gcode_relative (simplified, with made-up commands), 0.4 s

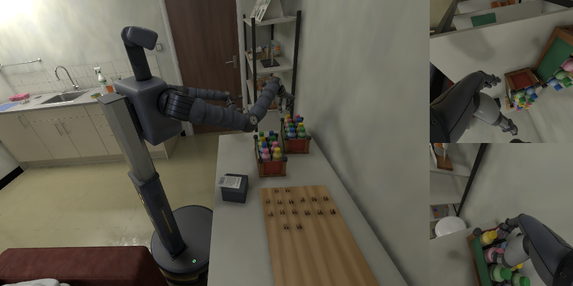R 738 -284 1011, 1 0 -100, 99 -15 1, 39, tips 15 20 124, 24 74 126, 7 74 125, -10 40 65, -22 39 60. L 575 -93 972, -28 -96 7, 9 5 99, 96, tips 15 12 123, 21 -106 124, 4 -106 125, -13 -107 122, -28 -104 102. Base. Camera -310 -907 1572, 51 67 -54, 73 -67 -13

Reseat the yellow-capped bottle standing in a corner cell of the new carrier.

T1 G91 G1 X-49.3 Y4.2 Z11.5 A0.0 B0.0 C0.0 S39.3
